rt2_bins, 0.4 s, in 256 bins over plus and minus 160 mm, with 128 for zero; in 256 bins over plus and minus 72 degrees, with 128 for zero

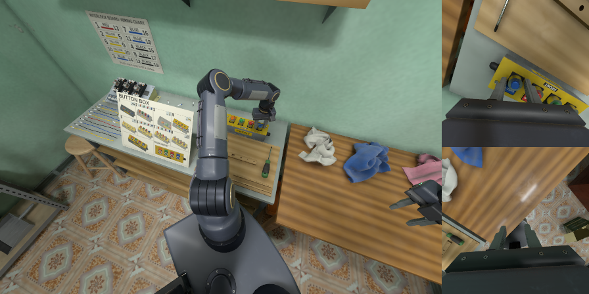R 523 -117 1036, 0 0 -100, -8 -100 0, 39. L 505 477 859, 0 0 -100, -90 43 0, 38. Base. Head 60 55. Camera 10 64 1531, 29 49 -82, 86 -50 0

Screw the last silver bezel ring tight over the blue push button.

0 128 128 128 128 128 128 164 128 128 128 128 128 216 166 128 128 128 128 128
